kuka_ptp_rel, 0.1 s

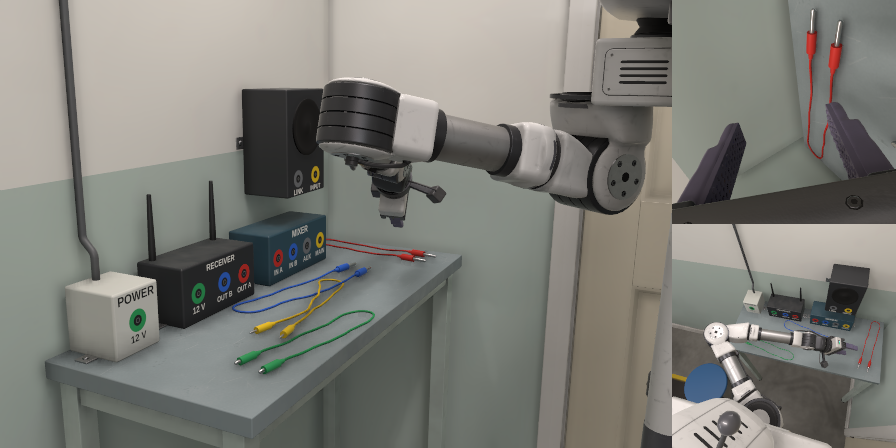R joints -52 103 99 133 99 16 -102, 632 -263 138, 22 -83 -51, -8 51 -86, 64. Torso joints 637. Base. Camera 130 992 398, 45 -87 -22, -89 -46 0

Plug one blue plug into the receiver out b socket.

PTP_REL {A1 -0.01, A2 0.05, A3 -0.60, A4 -0.60, A5 -0.72, A6 3.44, A7 -5.25}
